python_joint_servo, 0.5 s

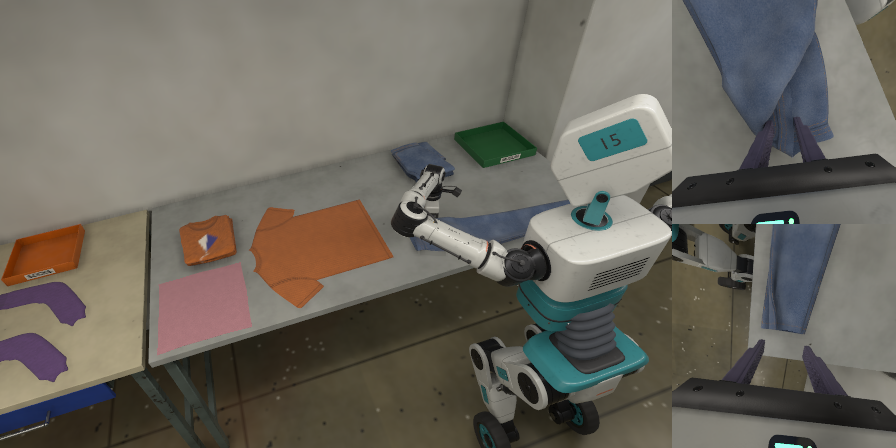R joints 116 74 -93 110 -76 108 -53, 380 -378 922, 0 0 -100, 100 1 0, 71. L joints 120 49 -121 101 107 -80 110, 464 271 827, 0 0 -100, -91 42 0, 38. Torso joints 213. Base. Camera -563 867 1936, 72 -17 -67, -29 -95 -8
right.servo_j([2.030, 1.300, -1.627, 1.912, -1.318, 1.886, -0.930])
right.gripper.move(0.071)
left.servo_j([2.091, 0.863, -2.112, 1.765, 1.873, -1.390, 1.925])
left.gripper.move(0.038)
torso.move(0.213)
base.move(0.000, 0.000, 0.000)

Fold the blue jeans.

left.servo_j([2.076, 0.867, -2.117, 1.773, 1.857, -1.373, 1.930])
